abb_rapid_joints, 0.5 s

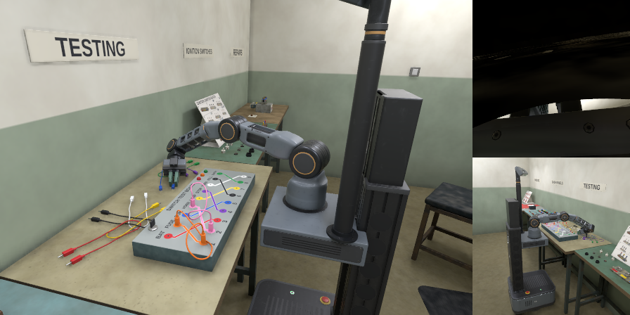R joints 16 73 47 45 101 45, 597 -17 22, -31 80 -51, -93 -36 0, 11. Torso joints 434. Base. Camera 34 958 532, 27 -90 -34, -96 -29 2
MoveAbsJ [15.8,73.0,47.1,44.6,101.0,44.8], vmax, fine, tool0;
g_MoveTo 10.9;
Set_torso [433.9];
Set_base [0.0,0.0,0.0];

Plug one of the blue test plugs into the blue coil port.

MoveAbsJ [13.4,60.8,60.8,41.4,94.8,40.5], vmax, fine, tool0;
g_MoveTo 0.0;
